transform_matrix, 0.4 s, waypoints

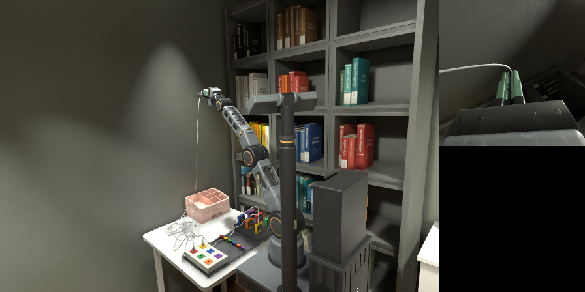R 646 -103 814, 89 -16 42, -42 7 91, 3. Base. Camera -495 832 762, 74 -65 -18, -67 -74 -6
matrix: 0.173 -0.417 0.892 0.646 0.985 0.068 -0.159 -0.103 0.005 0.906 0.422 0.814; gripper: 0.003
base: 0.000 0.000 0.000

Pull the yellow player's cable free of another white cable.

matrix: 0.173 -0.418 0.892 0.646 0.985 0.069 -0.158 -0.103 0.005 0.906 0.424 0.913; gripper: 0.001
